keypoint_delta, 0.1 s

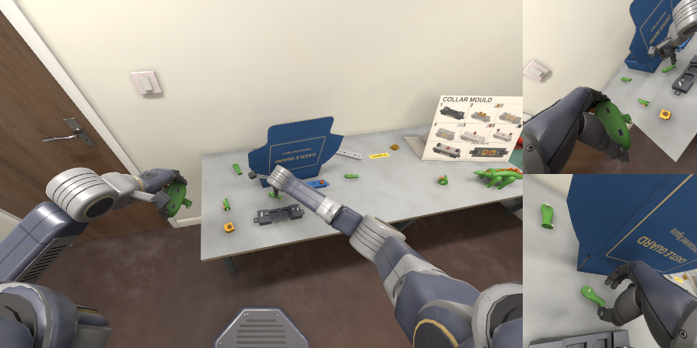R 72 673 499, 1 100 -1, 22 1 98, 43, tips 15 17 125, 24 76 126, 6 76 126, -10 40 66, -21 39 60. L -247 447 301, 1 100 9, -18 9 -98, 95, tips 15 11 123, 20 -100 126, 4 -98 127, -13 -100 123, -28 -97 106. Base. Head 0 49. Camera 1528, 0 75 66, 100 0 0

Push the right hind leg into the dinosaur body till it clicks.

R488510507498500508502499498t500499500r500500500l500500500 L500500500502498514497501485t498471504i500511502m501512500r500505501l500500500 B500500500 E501500
